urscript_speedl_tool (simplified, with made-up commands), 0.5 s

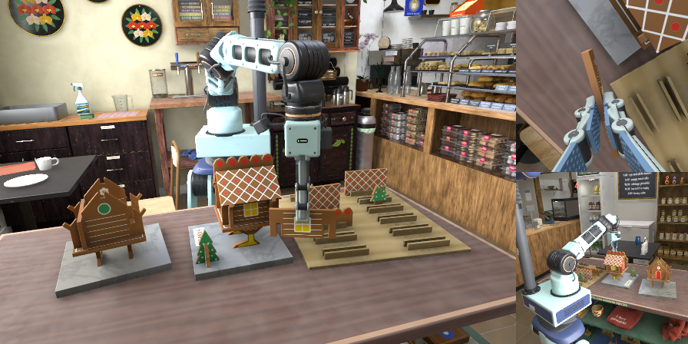R 77 283 605, 0 100 0, 15 0 99, 7. Base. Camera 427, -1 31 95, 100 4 0

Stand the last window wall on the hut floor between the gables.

speedl(in_tool([0.199, -0.068, -0.061, -0.01, 0.00, 0.60]), a=5)
rq_move(247)
set_base([0.000, 0.000, 0.000])
